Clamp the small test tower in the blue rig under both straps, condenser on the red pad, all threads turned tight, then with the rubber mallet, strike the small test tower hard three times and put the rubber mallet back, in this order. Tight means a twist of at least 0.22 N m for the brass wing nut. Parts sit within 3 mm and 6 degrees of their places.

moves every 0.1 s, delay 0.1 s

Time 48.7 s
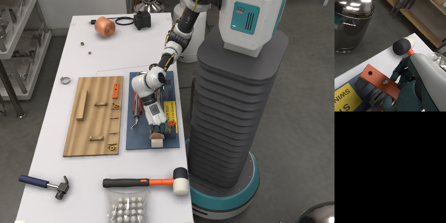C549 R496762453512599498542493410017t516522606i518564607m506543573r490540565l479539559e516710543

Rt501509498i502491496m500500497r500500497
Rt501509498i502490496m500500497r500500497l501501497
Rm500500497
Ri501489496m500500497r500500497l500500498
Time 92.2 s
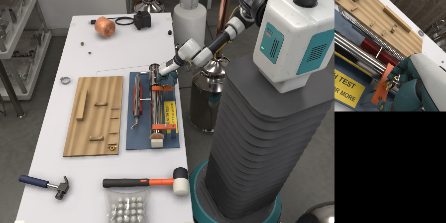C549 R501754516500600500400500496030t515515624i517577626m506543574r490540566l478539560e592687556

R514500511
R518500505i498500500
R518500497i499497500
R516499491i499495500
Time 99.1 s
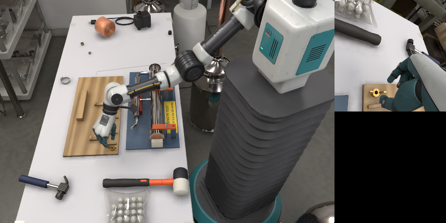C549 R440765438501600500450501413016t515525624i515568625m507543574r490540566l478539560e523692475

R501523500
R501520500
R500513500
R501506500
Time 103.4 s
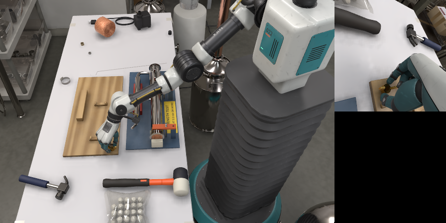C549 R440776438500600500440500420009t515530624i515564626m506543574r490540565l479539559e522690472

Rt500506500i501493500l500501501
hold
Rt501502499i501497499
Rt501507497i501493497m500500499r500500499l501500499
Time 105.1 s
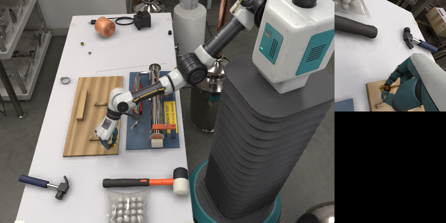C549 R440769438500600500439500420004t515534624i516560626m507544564r490541557l478540552e526695474

R530472508500493500500r499501499l500501499
R538472511499490500500
R545470513499488500500
R552470515499487499500m500500499r500501499
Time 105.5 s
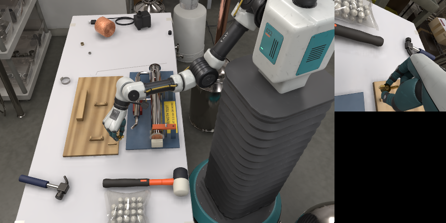C549 R452758441500600500448499415005t515533624i515560626m507545563r490542556l478541551e538705479

R557470516499486499500
R562473517499484499500
R566481518499483499500
R567492519499483499500
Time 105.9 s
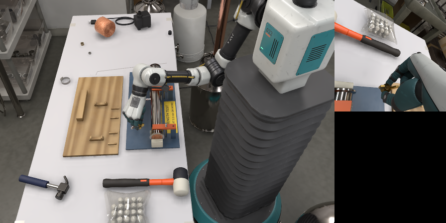C549 R475747448500600498465498406005t515533624i515560626m507545562r490543556l478541551e554713489

R568505519498483499500
R558511516498485499500
R535508510499490499500
R512503503
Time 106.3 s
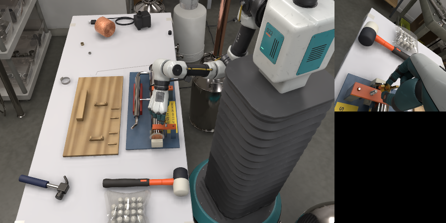C549 R499748455500600497485497401005t515533624i515560626m507545562r490543556l478541551e572716502

R501500499
R499500498
hold
hold
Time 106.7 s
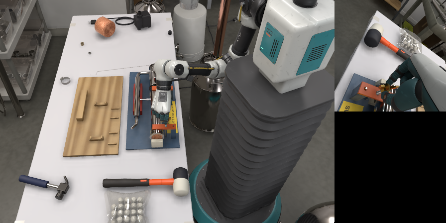C549 R500749455501600497487497401005t515533624i515560626m507545562r490543556l478541551e574716504

R500499499
R499499498
hold
hold
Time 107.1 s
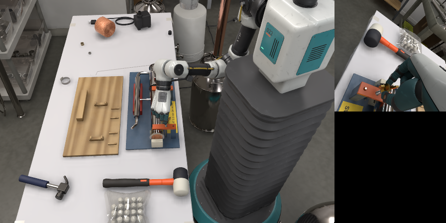C549 R499749455501600497487497401005t515533624i515560626m507545562r490543556l478541551e573716503

hold
R501502500501500501500
R501504501502501501500
R501505500
R500504499
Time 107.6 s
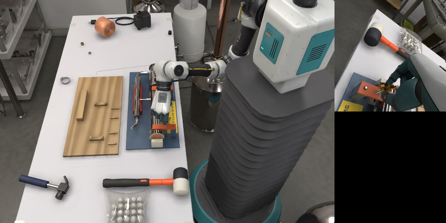C549 R499750455500600498486498401005t515533624i515560626m507545562r490543556l478541551e574716503

R500504499
R500505499
R500506499
R501506499
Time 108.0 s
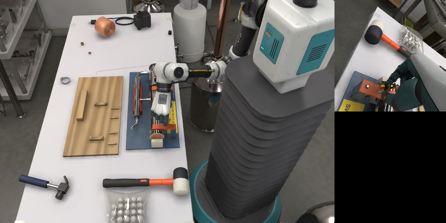C549 R499752455500600498486498401005t515533624i515560626m507545562r490543556l478541551e574716502

R501507499
R501507499
R500504499
hold
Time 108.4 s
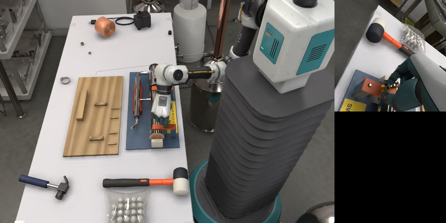C549 R499755455500600498486498401005t515533624i516560626m507545562r490543556l478541551e575716502

hold
Rt500506498i501494498
Rt500499500i500499500
Rt500498500i500502500
Rt500496500i499504500
Rt500490500i499511500m500500502r500499502l500499501
Rt500483500i499517500m500497504r500498506l501497503
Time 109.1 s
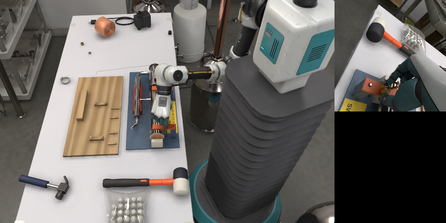C549 R499756455500600498486498401010t515529624i515563625m507545562r490542556l478541551e575716502

Rt500487500i500514500m500499505r500499505l501498505
Rt500493500m500498508r500499503l501499503
Rm500500506r500500502l500500502
Rm500500506r500500502l500501503
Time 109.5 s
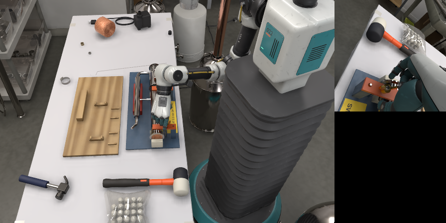C549 R499756455500600498486498401031t515515624i515579626m507543571r490541561l479539555e575716502

Rr500500502
Rr500500502l500500503
R501497502r500500502
R503493508502500500500r500500502
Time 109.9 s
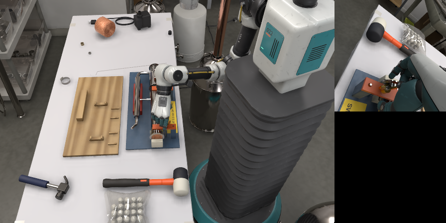C549 R499756455500600498486498401031t515515624i515579626m507543574r490541564l478539559e575716502

R500491512r500500502l501500501
R493494511
R489497511
R490499513
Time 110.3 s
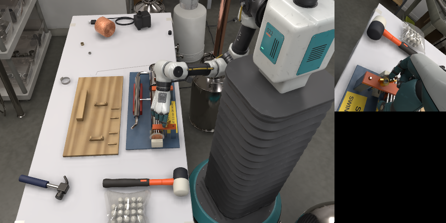C549 R498754460500600500486500401032t515515624i515579626m507543574r490541566l479539560e572715508

R496499515i500499500
R502499517i500497500
R508499515i500496500
R514500511i500494499
